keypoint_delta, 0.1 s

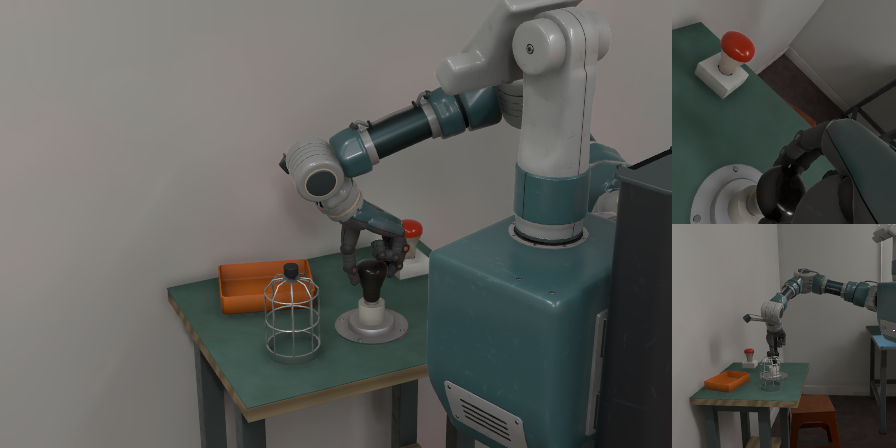R 44 767 1516, 0 100 0, 85 0 53, 40, tips 16 19 124, 24 74 125, 6 74 125, -10 40 62, -21 39 55. Camera 862, 0 41 91, 100 1 0

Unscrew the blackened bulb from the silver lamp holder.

R500500500525499495476499504t501517497i499492499m500492498r500500497l500500498
